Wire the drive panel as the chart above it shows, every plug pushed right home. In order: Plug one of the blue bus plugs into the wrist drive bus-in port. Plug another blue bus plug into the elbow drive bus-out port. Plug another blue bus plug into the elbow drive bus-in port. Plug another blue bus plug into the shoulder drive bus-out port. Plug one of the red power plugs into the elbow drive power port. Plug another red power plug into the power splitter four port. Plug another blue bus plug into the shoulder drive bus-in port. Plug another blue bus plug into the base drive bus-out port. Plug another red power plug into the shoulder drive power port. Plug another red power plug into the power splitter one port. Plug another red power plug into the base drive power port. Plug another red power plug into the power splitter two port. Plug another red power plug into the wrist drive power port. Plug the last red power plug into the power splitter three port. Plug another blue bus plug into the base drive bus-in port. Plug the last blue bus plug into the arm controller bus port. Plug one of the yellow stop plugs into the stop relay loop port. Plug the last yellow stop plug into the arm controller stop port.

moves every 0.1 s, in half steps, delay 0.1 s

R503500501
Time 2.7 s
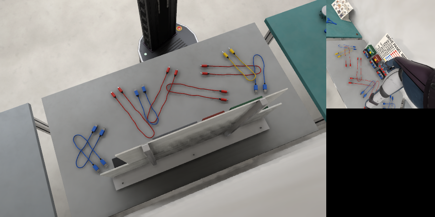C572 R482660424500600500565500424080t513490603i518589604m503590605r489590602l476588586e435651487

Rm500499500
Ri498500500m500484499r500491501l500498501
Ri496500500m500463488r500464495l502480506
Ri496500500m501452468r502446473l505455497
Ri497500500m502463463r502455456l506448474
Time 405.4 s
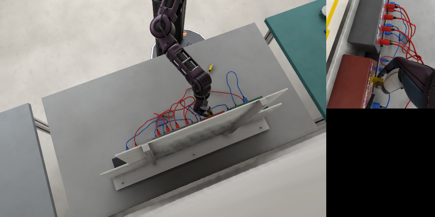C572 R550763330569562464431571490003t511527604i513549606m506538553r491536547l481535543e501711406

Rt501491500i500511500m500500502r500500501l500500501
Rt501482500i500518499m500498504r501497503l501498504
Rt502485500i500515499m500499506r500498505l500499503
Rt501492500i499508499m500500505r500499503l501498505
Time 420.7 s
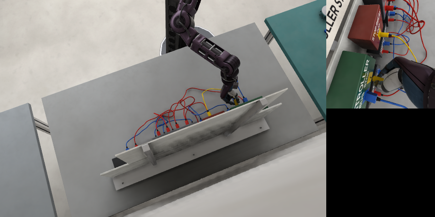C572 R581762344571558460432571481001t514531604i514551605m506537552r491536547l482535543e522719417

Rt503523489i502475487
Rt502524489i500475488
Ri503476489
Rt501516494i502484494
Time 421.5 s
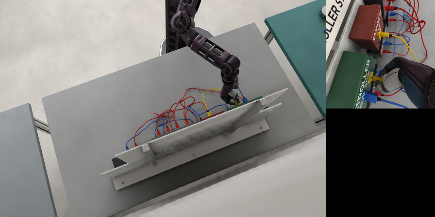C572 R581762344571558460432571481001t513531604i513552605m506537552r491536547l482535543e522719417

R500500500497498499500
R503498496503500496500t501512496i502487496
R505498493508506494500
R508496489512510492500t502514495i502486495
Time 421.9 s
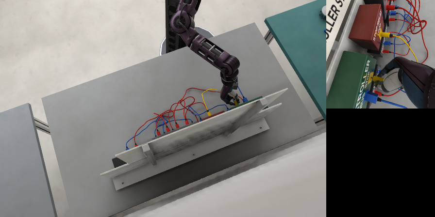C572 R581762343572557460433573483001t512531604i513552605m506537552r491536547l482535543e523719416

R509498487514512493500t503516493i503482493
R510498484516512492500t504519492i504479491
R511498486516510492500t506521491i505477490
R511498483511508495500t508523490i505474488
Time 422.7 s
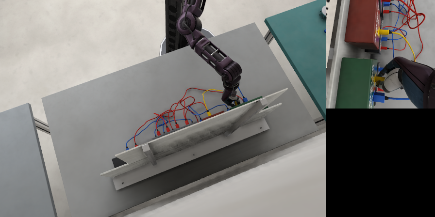C572 R582762340572557461437578500000t508533603i513552605m506537552r491536547l482535543e529719413

R502500504479486508500e472494507
R499502507478484509500
R500502509481486507500
R500500509489492505500
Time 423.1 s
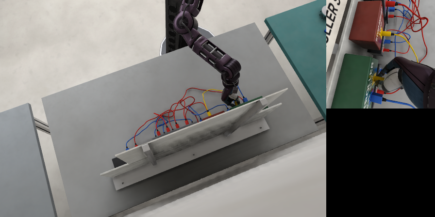C572 R582762341573556461435574486000t512532604i513552605m506537552r491536547l482535543e525718415

hold
hold
hold
Rt503514495i503485495
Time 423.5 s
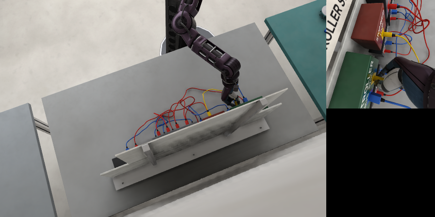C572 R582762342572557461434573482001t514532604i514552605m506537552r491536547l482535543e523718416

Rt499500500i500499500
Rt500498500i500502500
Rt500496500i499504500
Rt500488500i499510500m500499502r500500501l500500501
Rt499479499i499517499m500499506r500499504l501498502
Rt500484500i500511499m500499507r500499503l500498504
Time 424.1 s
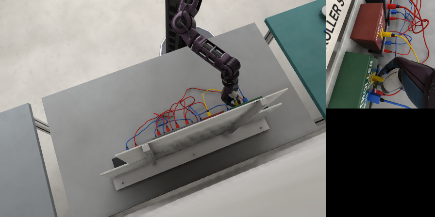C572 R582762342572557461434573482007t513527604i513557606m506537553r491536547l482535543e523718416

Rt499491500m499500507r500499505l500499503
Rr500500503l500500502
Rm500500503r500500503l501500501
R496492513l501500501
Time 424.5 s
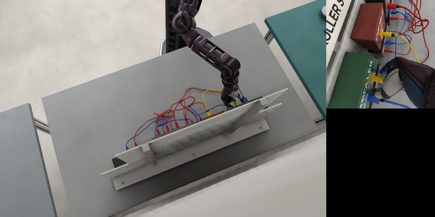C572 R582762342572557461434573482028t513511604i513568605m505536561r491535553l482533547e523718416

R488480533m500500501r500500502l500500501
R479466556l500500501
R471454575500496500500l500500501
R467448589500492500500r500499501l500500501e423482539
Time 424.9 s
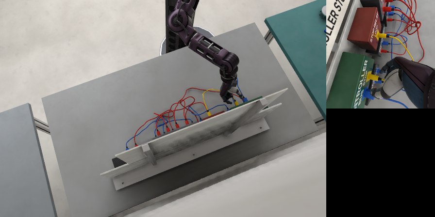C572 R579758349572557460434573482028t512511604i513568605m505536562r491535554l482533548e514716420

R462442598500488500500l500500501e416468543
R461438600500482500500l501500501e416462547
R460438601500476500500l501500501e422464553
R463440600502472499500e432480561
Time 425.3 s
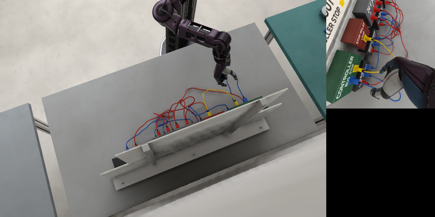C572 R572748366575556466435573477028t512512604i513568605m505536562r491534555l482533549e502712426

R463442595502470499500e444494567
R469448581500472500500e456494558
R476460564500474500500e461480547
R485474541500480500500e472476530
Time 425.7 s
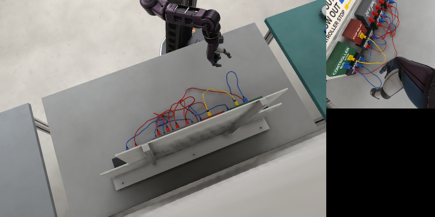C572 R565736386581556482441572464028t512512604i513568605m505536562r491534555l482533550e488708441

R495488521
hold
hold
hold
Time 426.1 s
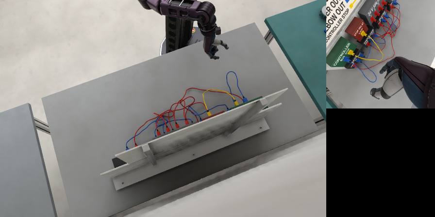C572 R563733390582556487444573461028t512512604i513568605m505536562r491534555l482533550e487706443

hold
hold
hold
hold
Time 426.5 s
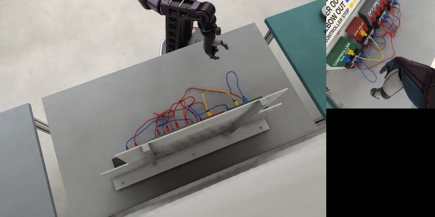C572 R563733390582556487444573461028t512512604i513568605m505536562r491534555l482533550e487706443

hold
hold
hold
hold
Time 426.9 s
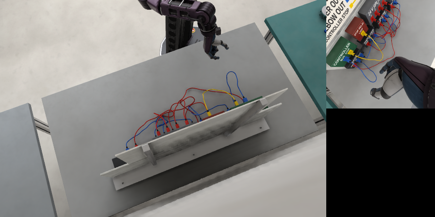C572 R563733390582556487444573461028t512512604i513568605m505536562r491534555l482533550e487706443

done
